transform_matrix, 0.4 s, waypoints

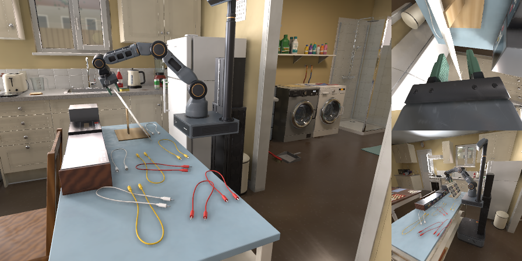R 526 -185 279, -36 -22 -91, 93 2 -37, 40. Base. Camera 650 1390 472, -37 -88 -28, -92 39 1
matrix: -0.096 0.929 -0.358 0.526 0.975 0.016 -0.220 -0.185 -0.198 -0.370 -0.908 0.279; gripper: 0.040
base: 0.000 0.000 0.000

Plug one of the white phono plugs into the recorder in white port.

matrix: -0.123 0.868 -0.482 0.500 0.975 0.016 -0.220 -0.186 -0.183 -0.497 -0.848 0.244; gripper: 0.030
